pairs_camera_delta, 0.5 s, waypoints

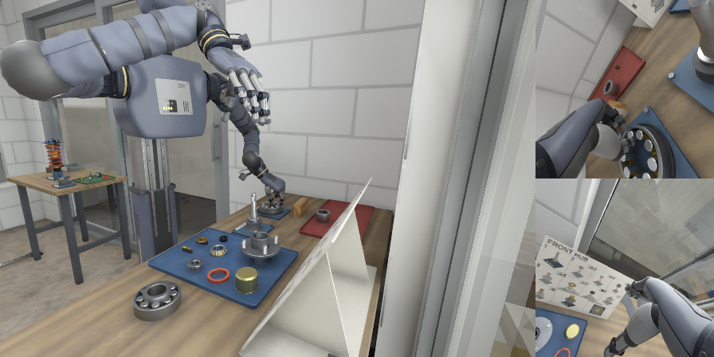R -49 -124 527, -2 97 24, 74 17 -64, 96, tips 15 -12 123, 21 106 124, 4 106 125, -13 107 122, -28 104 102. L 39 107 1117, 13 86 49, -88 -13 46, 7, tips 15 -32 125, 15 -63 125, 6 -44 68, -10 -41 60, -21 -40 55. Base. Camera 426, 2 -97 -24

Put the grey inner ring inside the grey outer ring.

R: position x=+0 y=+0 z=+0 | L: position x=+15 y=-39 z=-15 rotation rx=-1.0 ry=+0.2 rz=+0.3 grip=+41 thumb thumb_x=+0 thumb_y=+28 thumb_z=+0 index index_x=-1 index_y=-26 index_z=+0 middle middle_x=+0 middle_y=+0 middle_z=+6 ring ring_x=+0 ring_y=+1 ring_z=+4 little little_x=+0 little_y=+0 little_z=+3 | base forward=+0 left=+0 turn_left=+0.0
